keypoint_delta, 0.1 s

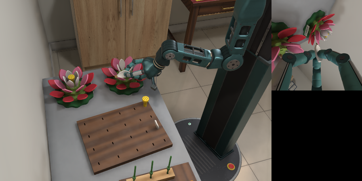R -7 878 913, -87 47 15, -47 -88 -1, 4, tips 0 -10 151, 9 5 152, -9 5 151. Base. Camera 1057, 2 74 68, 100 -3 0

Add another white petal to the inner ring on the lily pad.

R494498493504496529511503538t500503498i494495496m504498498 B500500500
